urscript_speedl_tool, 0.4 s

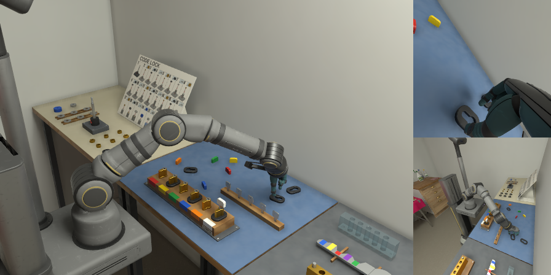R 238 786 1120, 0 100 0, 54 0 84, 23, tips 13 15 105, 13 64 106, 5 37 62. Base. Camera 823, 0 47 88, 100 -1 0

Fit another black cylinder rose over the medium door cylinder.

speedl(in_tool([-0.001, -0.002, 0.047, -0.02, 0.01, 0.04]), a=5)
rq_move(169)
set_thumb([0.000, -0.008, 0.002])
set_index([0.000, 0.008, 0.000])
set_middle([0.000, 0.000, 0.000])
set_base([0.000, 0.000, 0.000])
